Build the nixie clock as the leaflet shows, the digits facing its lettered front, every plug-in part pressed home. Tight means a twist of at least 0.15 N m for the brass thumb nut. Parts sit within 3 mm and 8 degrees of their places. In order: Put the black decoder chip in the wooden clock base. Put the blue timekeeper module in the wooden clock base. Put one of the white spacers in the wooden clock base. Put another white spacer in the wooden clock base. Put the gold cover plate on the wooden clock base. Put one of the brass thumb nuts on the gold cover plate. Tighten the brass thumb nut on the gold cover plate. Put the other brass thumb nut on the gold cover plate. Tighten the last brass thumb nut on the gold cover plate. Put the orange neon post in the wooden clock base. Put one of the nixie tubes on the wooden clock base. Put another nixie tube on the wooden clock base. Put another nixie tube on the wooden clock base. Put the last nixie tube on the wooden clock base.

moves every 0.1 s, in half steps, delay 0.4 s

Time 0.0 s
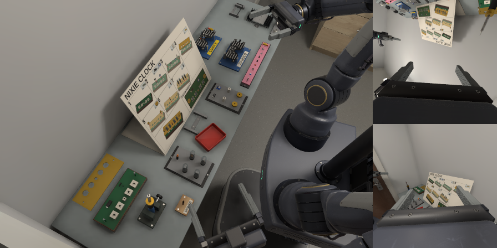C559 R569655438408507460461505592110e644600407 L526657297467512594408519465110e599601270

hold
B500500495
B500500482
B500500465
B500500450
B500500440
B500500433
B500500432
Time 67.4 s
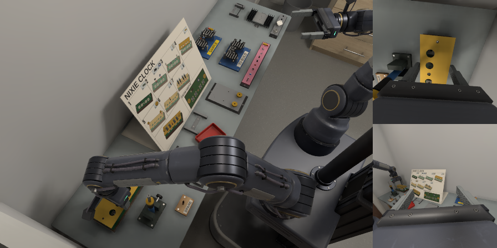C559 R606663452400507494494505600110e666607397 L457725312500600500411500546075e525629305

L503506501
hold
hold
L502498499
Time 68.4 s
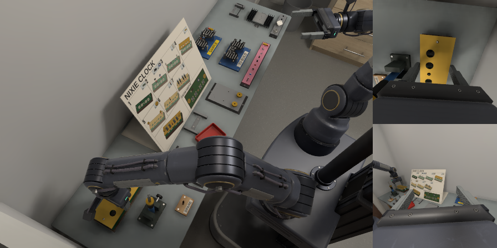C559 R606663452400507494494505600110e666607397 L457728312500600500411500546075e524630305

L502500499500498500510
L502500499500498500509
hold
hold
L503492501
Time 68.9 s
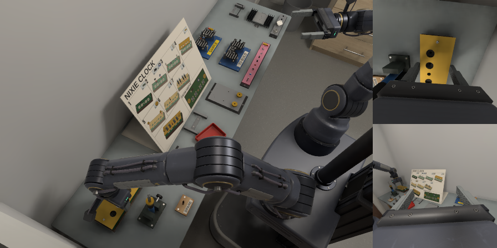C559 R606663452400507494494505600110e666607397 L457729312500600500411500546075e524630305

L503482501
L502480499
hold
L502496499
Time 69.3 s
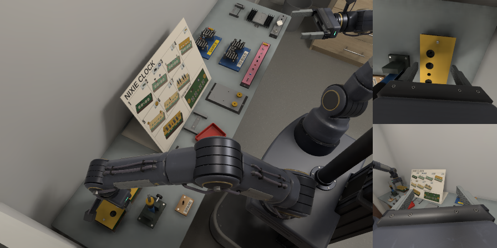C559 R605663452400507494494505600110e666607397 L457729312500600500411500545084e524630305

hold
hold
L504486502500500500460e505498493
L510476510500500500460
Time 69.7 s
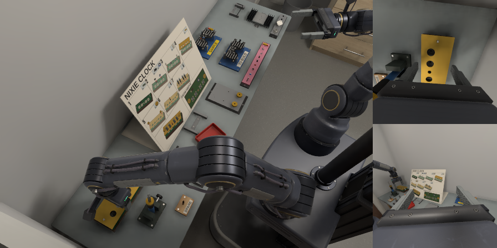C559 R606663452400507494494505600110e666607397 L457726312500600500411500545084e525629305

L528472525500500500460
L549476545500502500460
L567480563500502500468
L579486577500502500500
L587492586500504500500
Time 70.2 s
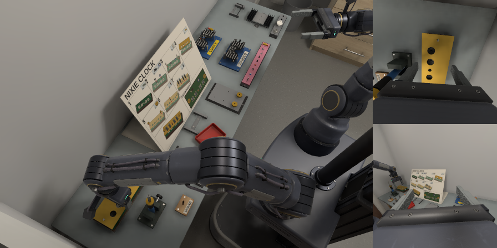C559 R605663452400507494494505600110e666607397 L458723314500600500411500545072e528627304

L587496583
L587498583502504499500
L588498585502504499500
L587498583500504500500
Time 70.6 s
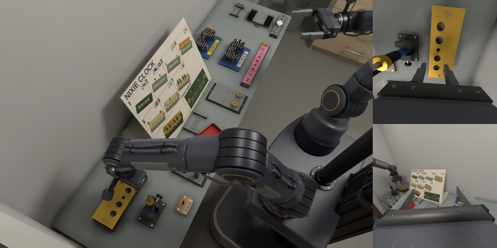C559 R606663452400507494494505600110e666607397 L475720330500600500412500547033e537619307

L587498583500504500500
L587498583
L587500583500504500500
L588500585
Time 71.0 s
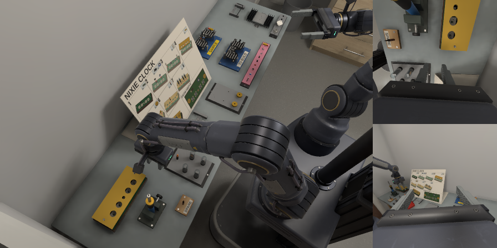C559 R606663452400507494494505600110e666607397 L491720346500600500413500549033e544615310

L587500583501504497500
L585500583501504497500
L586500584502504499500e510502545
L588502585500504500500
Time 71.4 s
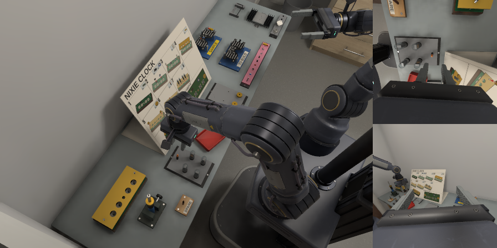C559 R606663452400507494494505600110e666607397 L510720364499600500414500551033e549613317

L587504583500504500500
L585506583500504500500
L588508585502504499500
L586512582502504499500
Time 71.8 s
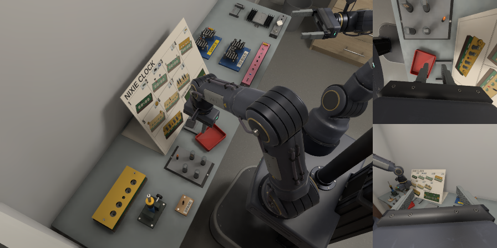C559 R606663452400507494494505600110e666607397 L530720384500600500416500554033e551613327

L582518578
L573526571502502499500
L563532561503502501500
L540532537
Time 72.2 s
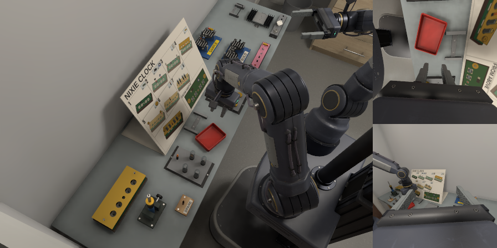C559 R606663452400507494494505600110e666607397 L547722400500600499417500556033e557616341

L522528518500502500500
L506518506
hold
hold
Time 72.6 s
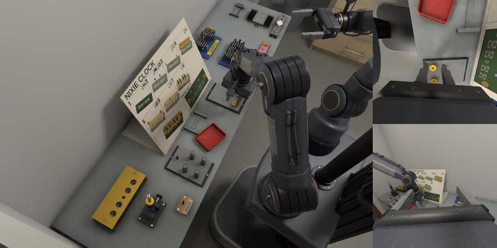C559 R606663453400507494494505600110e666607397 L561728415500600500418500557033e563621354

hold
hold
L500498496
L499498494
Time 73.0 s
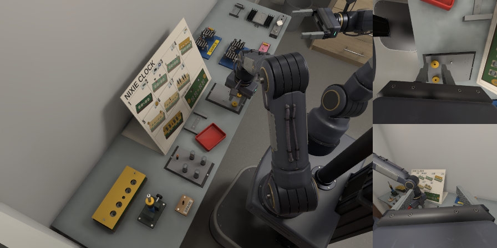C559 R606663452400507494494505600110e666607397 L563731416500600499418500558033e563622357

hold
hold
hold
L501510497e493504504
L501520497e492508509
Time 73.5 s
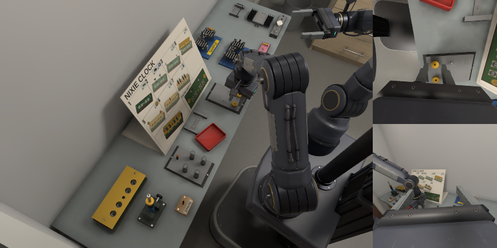C559 R606663453400507494494505600110e666607397 L562731416500600499418500558033e563622356

L501522497
L501516497
L501510497
hold
hold
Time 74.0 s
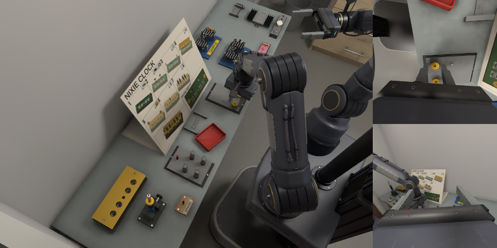C559 R606663453400507494494505600110e666607397 L562734416500600499418500558033e562623358

hold
L501498497502500499467
hold
hold
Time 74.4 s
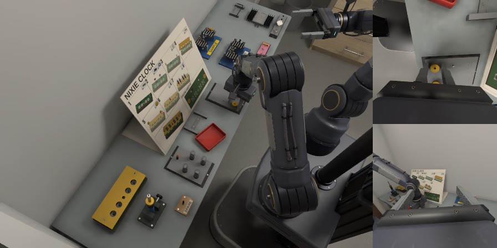C559 R606663453400507494494505600110e666607397 L562736416500600499418500558033e562624359

hold
hold
hold
hold
hold
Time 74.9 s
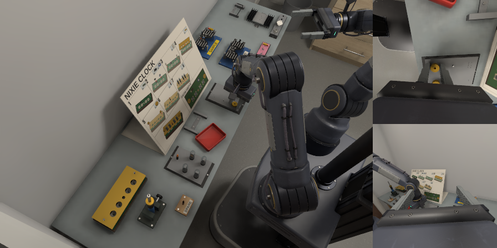C559 R606663453400507494494505600110e666607397 L563736416500600500418500558022e562624358

L499486498
L499474498
L500464496
L493462488501498502500
L477458472500494500500
L456460452500490500500
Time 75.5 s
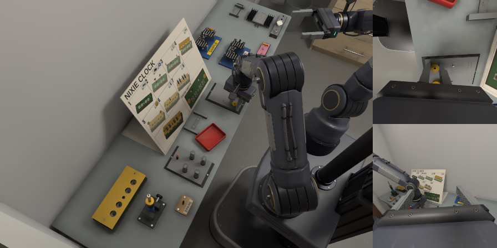C559 R606663453400507494494505600110e666607397 L562733416500600500418500558022e562623357

L435464431500480500500
L424472417500468500500
L417478409500458500500
L414484407498450501500e480482429
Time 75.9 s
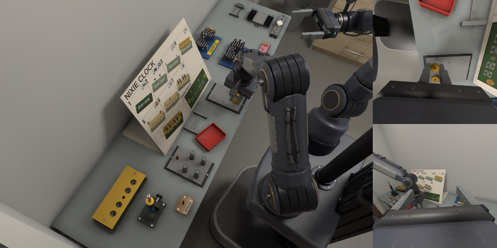C559 R606663453400507494494505600110e666607397 L559726412500600500417500556022e561618349

L414488407498448501500
L414490407500448500500
L416492407500450500500
L416496407498450501500
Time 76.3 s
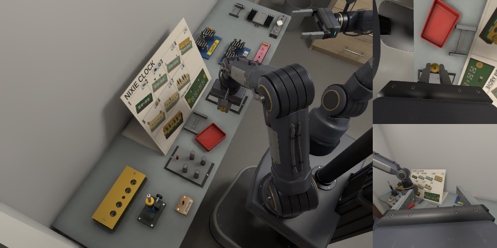C559 R606663452400507494494505600110e666607397 L543721395500600501406500533022e557613334

L415498408498450501500
L415498408500450500500
L414498407500450500500
L414498407500448500500
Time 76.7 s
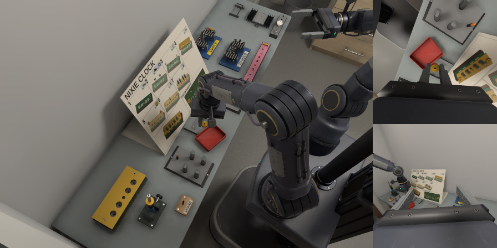C559 R606663452400507494494505600110e666607397 L524719376500600501400500496022e554611322

L415498408498448501500
L415498408499448503500
L415500408499450503500
L415498408500450500500
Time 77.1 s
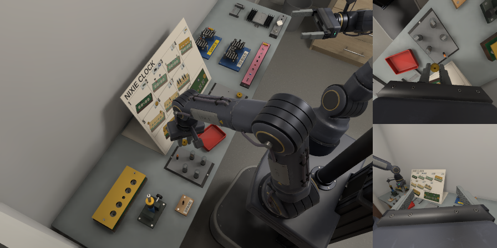C559 R606663452400507494494505600110e666607397 L504719354501600501411501455022e551612315

L416498410500450500500
L416500407500450500500
L416500407499450503500e450530494
L416498410499452503500
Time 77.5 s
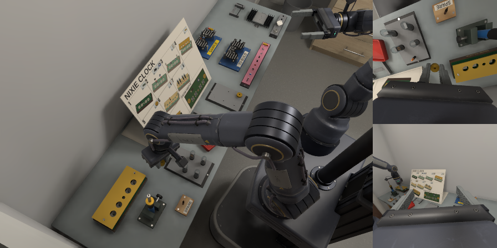C559 R606663452400507494494505600110e666607397 L487719337500600500430500428022e545614314

L415500408500456500500
L419504413500464500500
L431508424499476503500
L446512439499488503500
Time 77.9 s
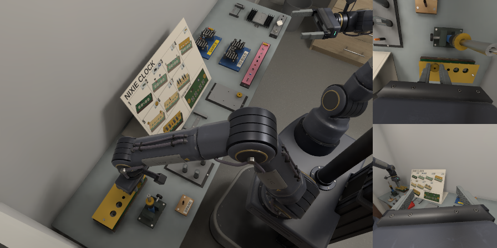C559 R606663452400507494494505600110e666607397 L469719318500600500461500408022e534621313

L467518463
L487520485500498500500
L497512495
hold
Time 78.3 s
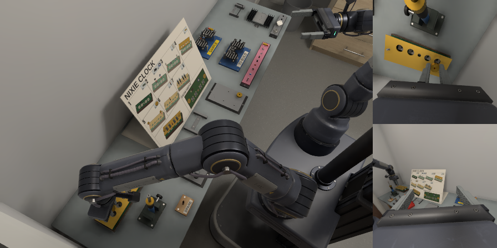C559 R605663452400507494494505600110e666607397 L453721301500600500483500401022e523631311

hold
hold
hold
L503498501
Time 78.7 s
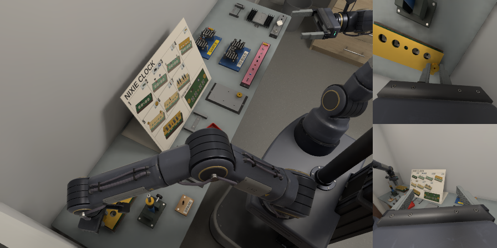C559 R606663452400507494494505600110e666607397 L450724298500600500484500401022e520634311

L504498502
hold
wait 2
L501500502
L501504502
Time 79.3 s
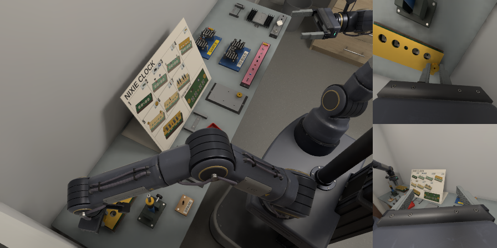C559 R606663452400507494494505600110e666607397 L450724298500600500484500401022e520634311

L500508500
L502508499
L502508499
L502506499
hold
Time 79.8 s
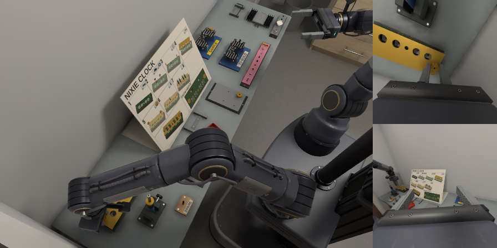C559 R606663452400507494494505600110e666607397 L450725298500600500484500401022e520634311

L503500501
hold
hold
L502500499500548500500
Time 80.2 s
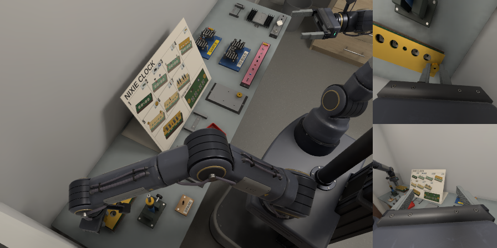C559 R606663452400507494494505600110e666607397 L450726298500600500484500401022e520635311

L502500499500594500500
L502500499500612500500
L502500499500612500500
L503500501500614500500
L503500501500614500500
L503500501502614499500
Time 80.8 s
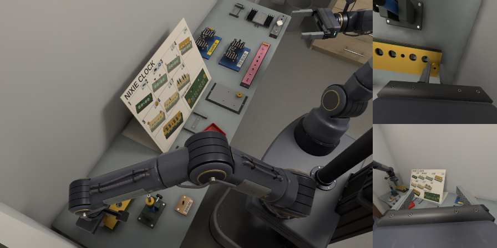C559 R606663452400507494494505600110e666607397 L450726298500600500444500417022e520634308

L503500501502616499500
L503498501502614499500
L503498501500614500500
L503498501500614500500
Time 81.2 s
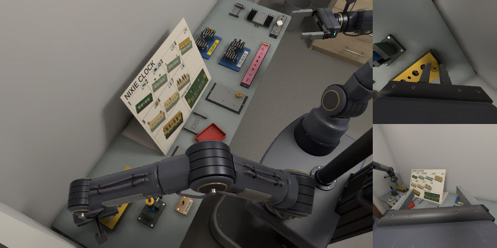C559 R605663452400507494494505600110e666607397 L450727298500600500401500486022e520634303

L503498501502614499500e499508470
L503498501502614499500
L503498501500612500500
L503498501500612500500
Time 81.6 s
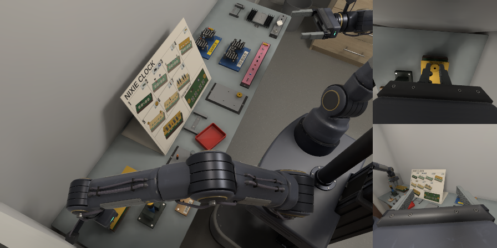C559 R605663452400507494494505600110e666607397 L450727298500600500424500564022e521635298

L503498501500614500500
L503498501500614500500
L503498501500614500500
L503498501500614500500
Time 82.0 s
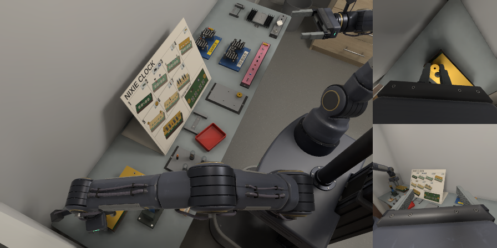C559 R605663452400507494494505600110e666607397 L449727298500600500507500600022e521636293

L503498501500608500500
L503498501500568500500
hold
L503498501500504500500
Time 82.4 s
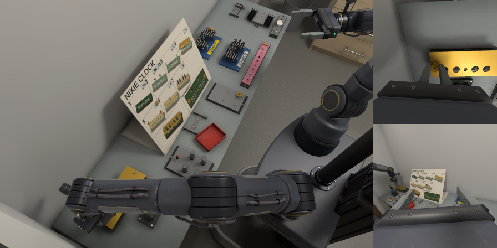C559 R605663452400507494494505600110e666607397 L450727298500600499579500562022e521637289

hold
L503498501500500500511
hold
hold
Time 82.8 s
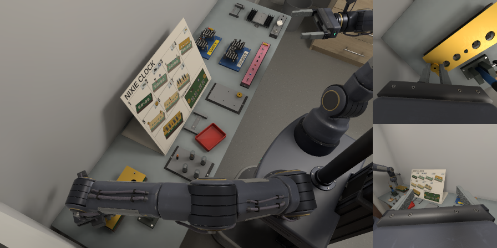C559 R605663452400507494494505600110e666607397 L450727298500600499594500535022e521638287

hold
L502498499500492500500
L501498497500452500500
L502498499500408500500
L502498499500386500500
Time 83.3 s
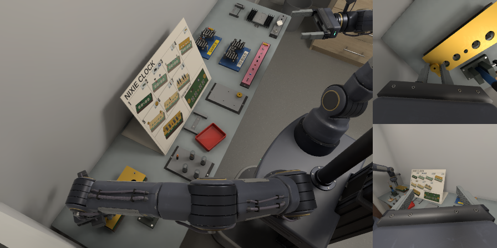C559 R605663452400507494494505600110e666607397 L450727299500600499594500535033e521638287

L502496499500382500500
L502496499500378500500e499496514
L502498499500380500500
L503498498500380500500
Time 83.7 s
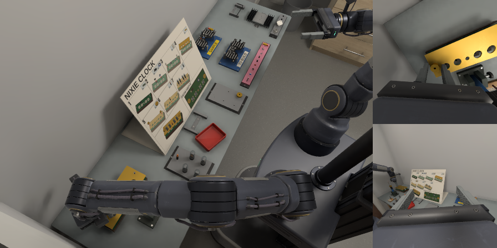C559 R605663452400507494494505600110e666607397 L450727298501600499570500572033e521637290

L502498499500382500500
L502498499500380500500
L502498499500382500500
L503498501500382500500
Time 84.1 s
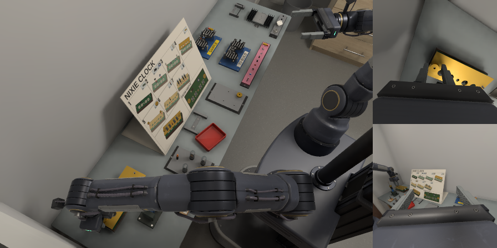C559 R605663452400507494494505600110e666607397 L450727298501600500490500599033e521636294

L503498501500382500500
L502498499500382500500
L502498499498384501500
L502498499498382501500
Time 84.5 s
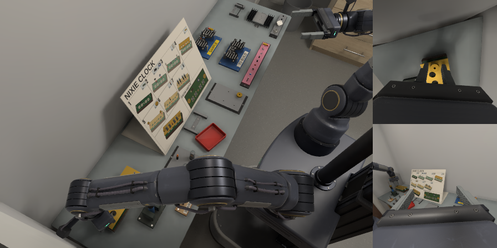C559 R605663452400507494494505600110e666607397 L450727298501600501417500556033e520635299

L503498501500382500500
L503500501500382500500
L503500501500382500500e498500520
L502498499500382500500
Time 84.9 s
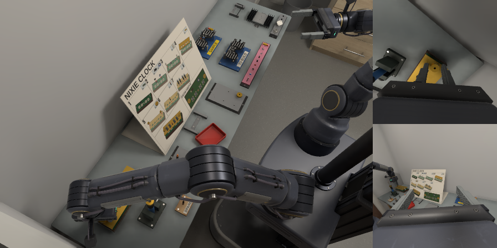C559 R606663452400507494494505600110e666607397 L450726298500600500404500473033e520634305

L502498496500388500500
L502498499500428500500
L503498501500474500500
hold
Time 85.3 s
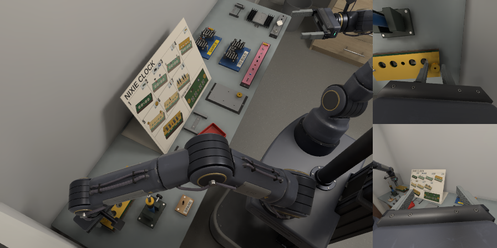C559 R605663452400507494494505600110e666607397 L450727298500600500458500409033e520634310

hold
L500498500500500500467
hold
L502498499
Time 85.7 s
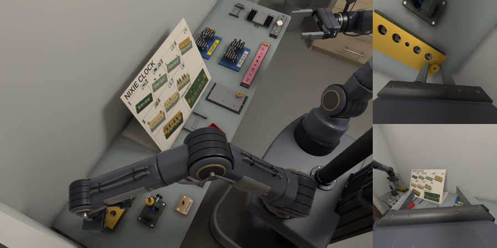C559 R606663452400507494494505600110e666607397 L450727298500600500500500400033e520635312

hold
hold
hold
L502498499500508500500
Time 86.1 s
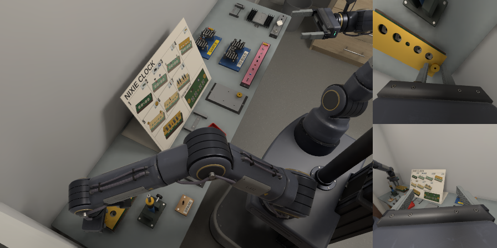C559 R606663452400507494494505600110e666607397 L450727298500600500500500400022e519635312

L502498499500548500500
L502498499501592502500
L502498499501614502500
L502498499500620500500
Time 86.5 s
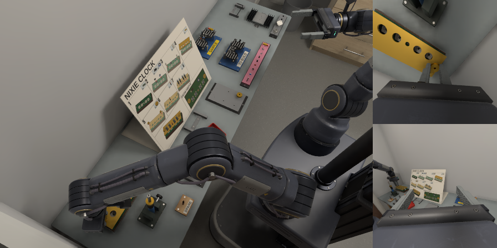C559 R606663452400507494494505600110e666607397 L450727298500600500498500400021e519635312

L502498499500620500500
L502498499500620500500
L502498499500620500500
L502498499500618500500
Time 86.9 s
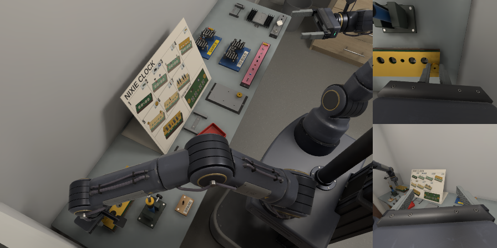C559 R606663452400507494494505600110e666607397 L450727298500600500423500436021e520634307

L503498501500618500500
L503498501500618500500
L503498501502618499500
L503498501502618499500
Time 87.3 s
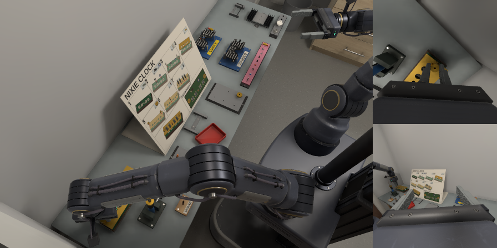C559 R606663452400507494494505600110e666607397 L450727298500600500400500508021e520634302

L503498501500618500500
L503498501500616500500
L503498501500620500500e502508471
L503498501500618500500
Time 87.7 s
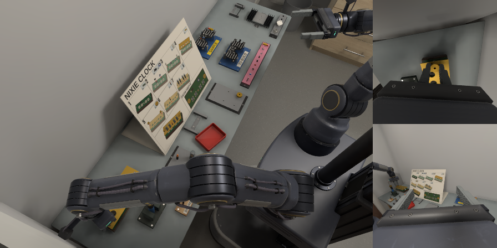C559 R605663452400507494494505600110e666607397 L450727298501600500442500581021e520635297

L503498501500618500500
L503498501500620500500
L503498501500620500500
L503498501500610500500
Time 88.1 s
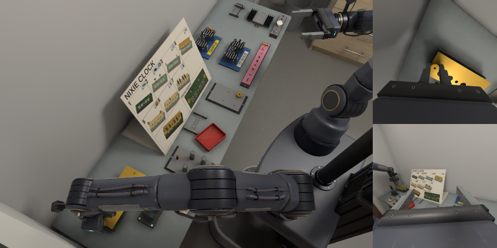C559 R605663452400507494494505600110e666607397 L450727298500600499524500597021e521636291

L503498501500570500500
L503498501500526500500
hold
hold
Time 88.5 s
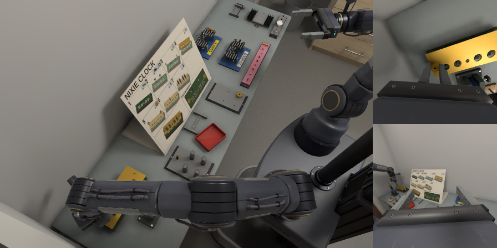C559 R605663452400507494494505600110e666607397 L450727298500600499589501546021e521638287

L503498501500500500512
hold
hold
L502498499
L501498497500492500500
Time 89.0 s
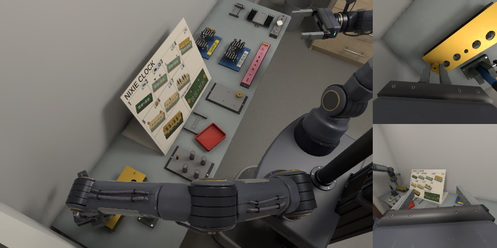C559 R605663452400507494494505600110e666607397 L450727298500600499594500535021e521638287

L501498497500450500500
L502498499500408500500
L503496501500388500500
L503498501501384502500
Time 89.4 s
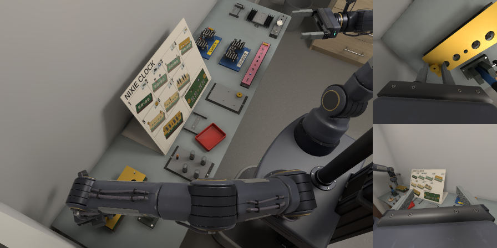C559 R605663452400507494494505600110e666607397 L450727298500600499593500537033e521638287

L502498499501380502500
L502498499500382500500
L502498499500382500500
L503498501500380500500
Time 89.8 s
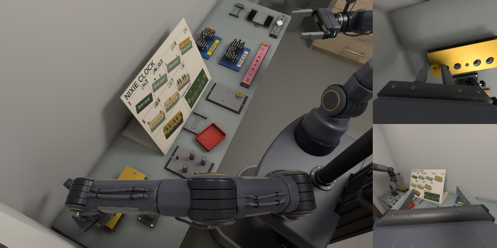C559 R605663452400507494494505600110e666607397 L450727298500600500542500591033e521636291

L502498499500380500500e499498514
L502498499500384500500
L502498499500382500500
L503498501500382500500
